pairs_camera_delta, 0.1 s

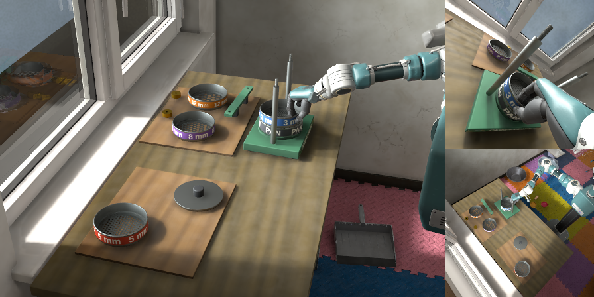R 226 -91 1919, -10 76 65, -74 -49 46, 0, tips 16 42 124, 22 54 125, 6 51 125, -10 43 56, -22 42 51. Base. Camera 1052, 0 -84 -54

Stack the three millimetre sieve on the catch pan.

position x=+1 y=+5 z=+3 thumb thumb_x=-4 thumb_y=+37 thumb_z=-22 index index_x=-3 index_y=-22 index_z=-12 middle middle_x=-2 middle_y=-20 middle_z=-13 ring ring_x=+0 ring_y=-1 ring_z=+0 little little_x=+0 little_y=+0 little_z=+0 | base forward=+0 left=+0 turn_left=+0.0
